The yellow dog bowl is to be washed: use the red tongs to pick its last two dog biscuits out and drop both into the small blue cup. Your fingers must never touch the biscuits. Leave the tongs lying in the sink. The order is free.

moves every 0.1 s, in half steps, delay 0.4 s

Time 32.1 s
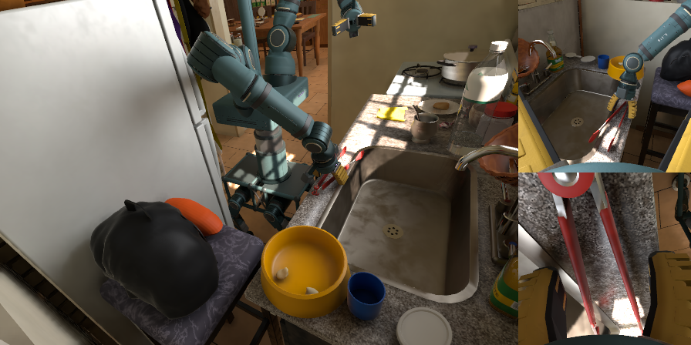C536 R536641424524593529424500565042e464538423 L574550515479507402403514522087e549483605

R500500500500500500492
R500500500500500500491
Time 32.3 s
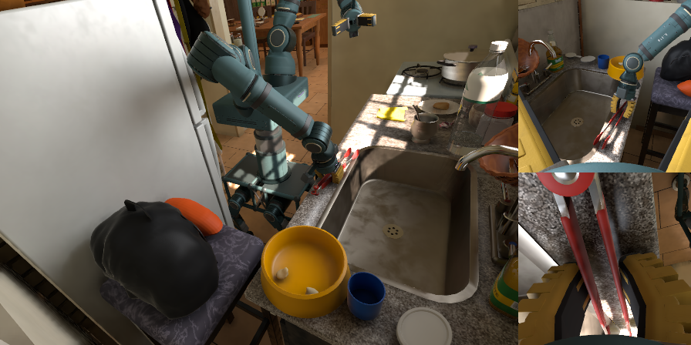C536 R536641424524593529424500565023e464538423 L574550515479507402403514522087e549483605

R500500500500500500490
R500498500500500500495
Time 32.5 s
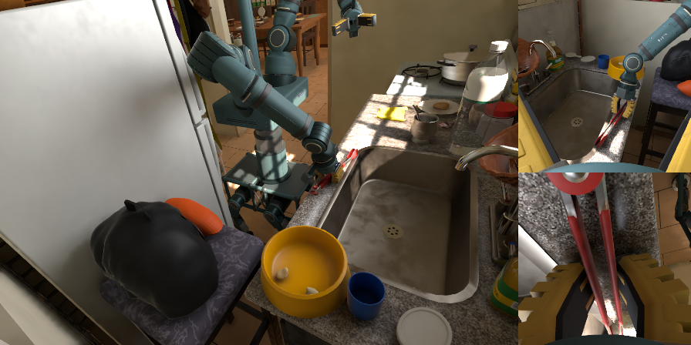C536 R536641424524593529424500565017e464538423 L574550515479507402403514522087e549483605

R500498500500500500495
R500500500500500500495
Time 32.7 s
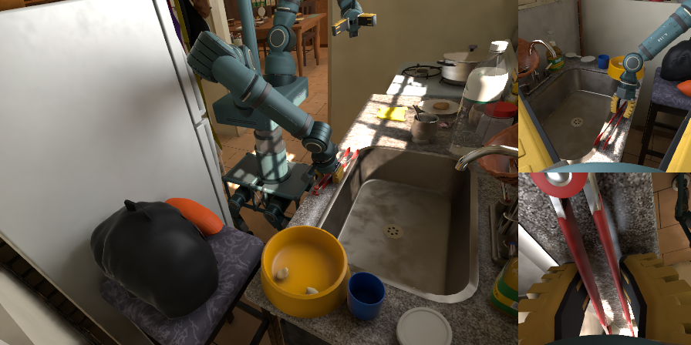C536 R536641424524593529424500565018e464538423 L574550515479507402403514522087e549483605

R500500500500500500494
hold
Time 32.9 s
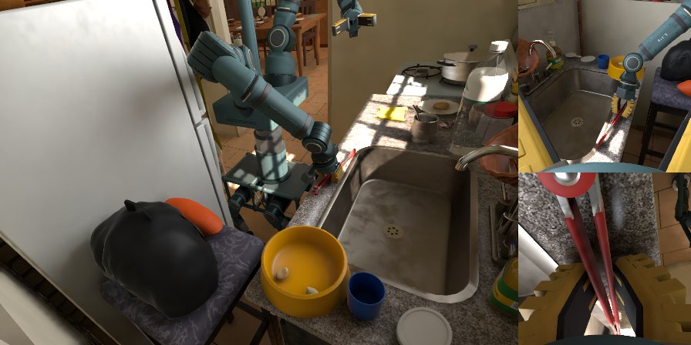C536 R536641424524593528424500565012e464538423 L574550515479507402403514522087e549483605

hold
hold
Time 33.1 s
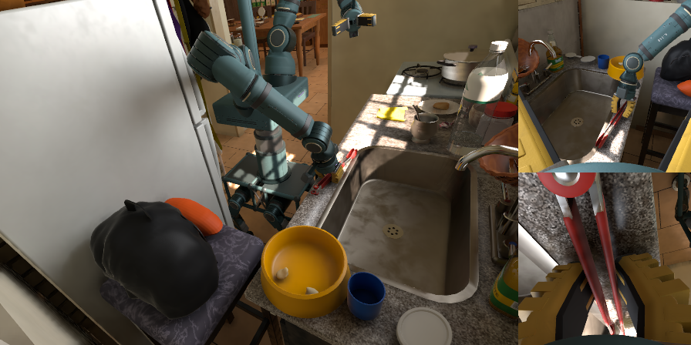C536 R536641424524593528424500565012e464538423 L574550515479507402403514522087e549483605

hold
R498486496
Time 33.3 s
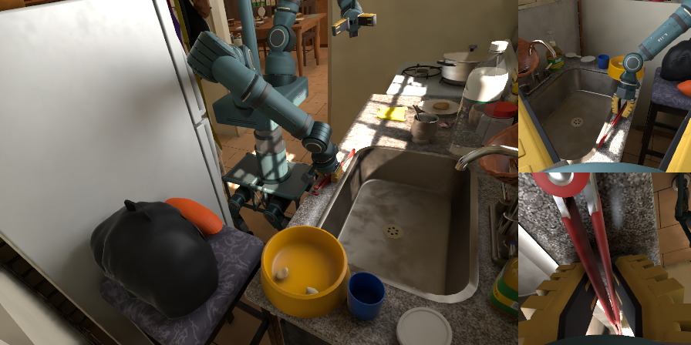C536 R536641424524593529424500565011e464538423 L574550515479507402403514522087e549483605

R497468492498500502500
R493444485494500505500
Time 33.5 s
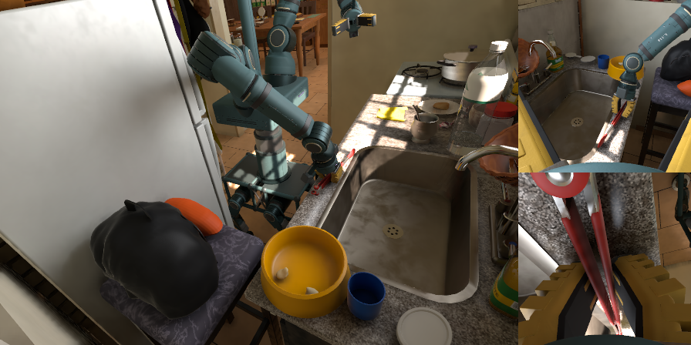C536 R536641424524593528424500565011e464538423 L574550515479507402403514522087e549483605

R488426477491502509500
R479418460485504517500
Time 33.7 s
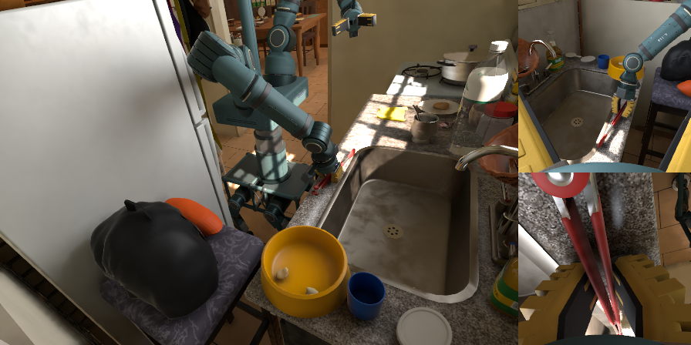C536 R536640424524593529424500565011e463537423 L574550515479507402403514522087e549483605

R472422448480504522500e505434535
R469428441478504524500
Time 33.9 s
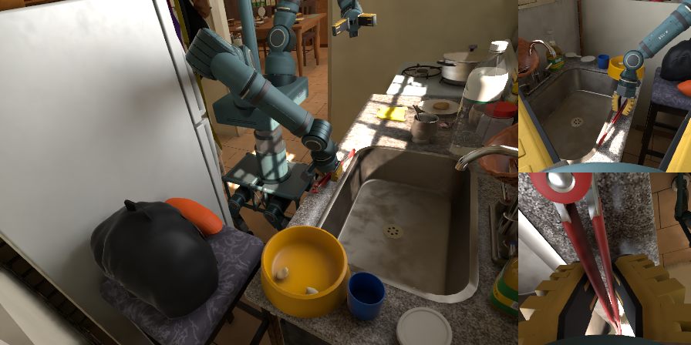C536 R536636423523593527424500565011e463532425 L574550515479507402403514522087e549483605

R467430437476504526500
R467434437474502526500
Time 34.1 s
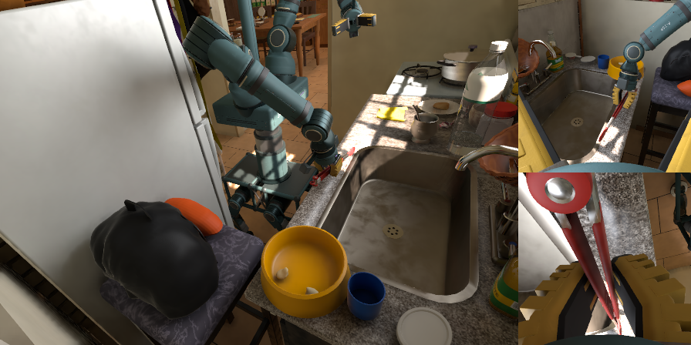C536 R534627419519595523425499566011e463524429 L574550515479507402403514522087e549483605

R469434437474504526500
R467434433474504526500
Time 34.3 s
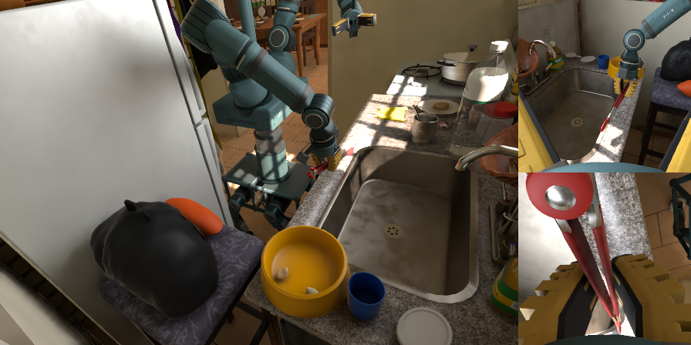C536 R531619413511598515426498567011e464517432 L574550515479507402403514522087e548483605

R465438431476504526500
R463444431476504528500
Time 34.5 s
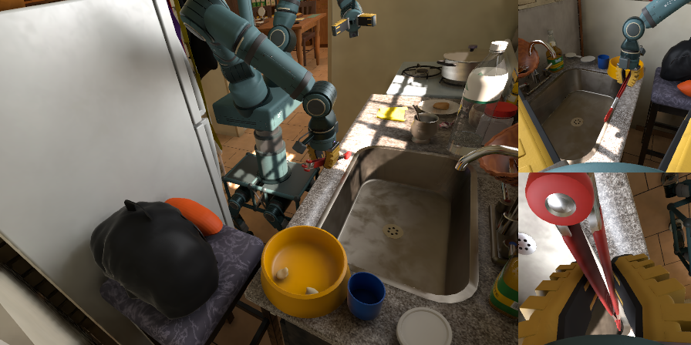C536 R527612407501600505427497568011e466512436 L574550515479507402403514522087e548483605

R464450429474504528500
R462454425474504526500
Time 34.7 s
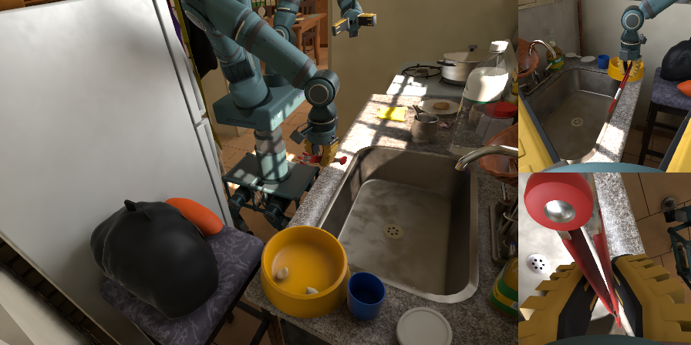C536 R523604400491600495428497570011e467509439 L574550515479507402403514522087e548483605

R460458421474504526500
R458466418474504526500e511516487
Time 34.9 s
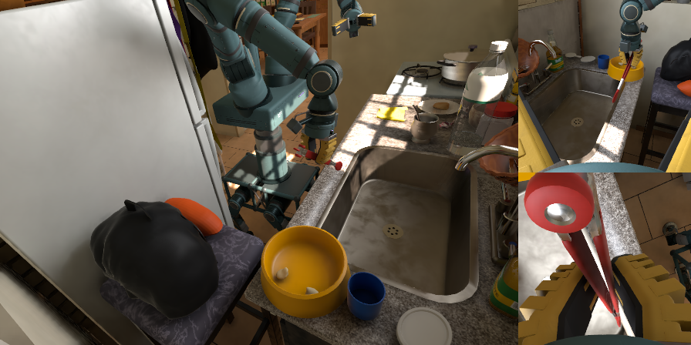C536 R520598392482597487430496571011e469507440 L574550515479507402403514522087e548483605

R456472418476504526500
R453476414476504526500
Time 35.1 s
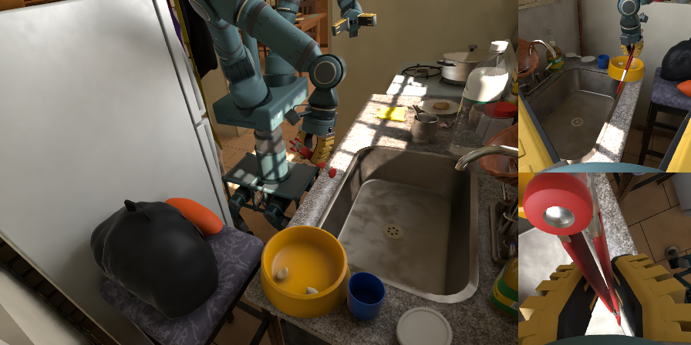C536 R515592384471593478431496572011e471507440 L574550515479507402403514522087e548483605

R457476414474504526500
R455476412474504526500
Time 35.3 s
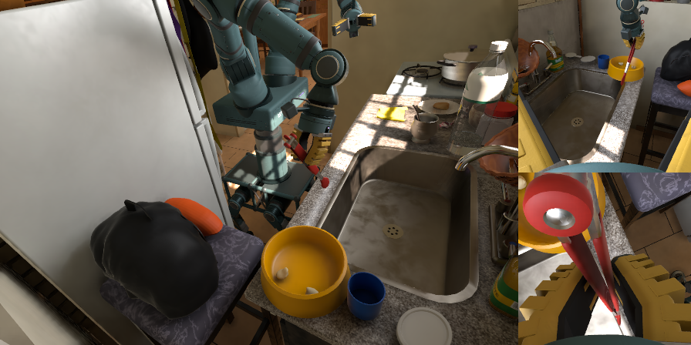C536 R511588376462587469433497574011e472508439 L574550515479507402403514522087e548483605

R457482414476502526500
R457490416476502526500
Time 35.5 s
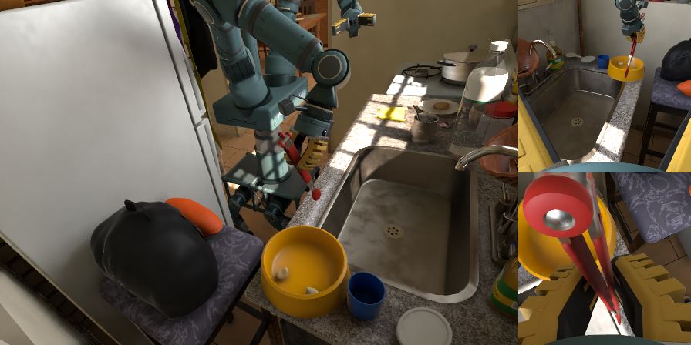C536 R506585366453580463434497575011e474511437 L574550515479508402403514522087e548483605

R464498429478502522500
R472502446483502517500
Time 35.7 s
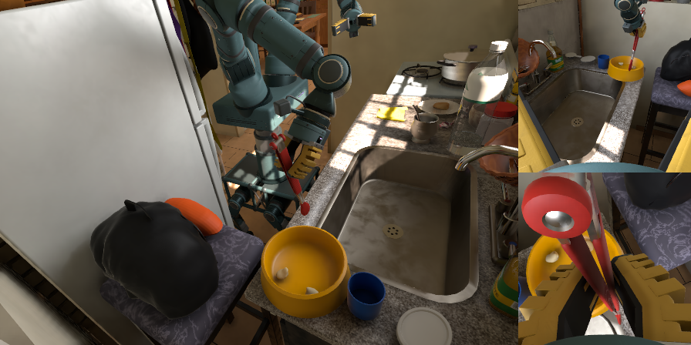C536 R501582357445571456436498577011e476514435 L574550515479507402403514522087e548483605

R483502465489500511500
R491502483494500505500
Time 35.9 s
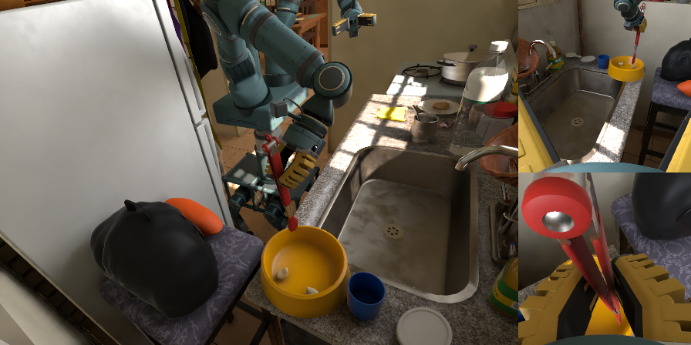C536 R496580347438561451437498578011e479519432 L574550515479508402403514522087e548483605

hold
hold
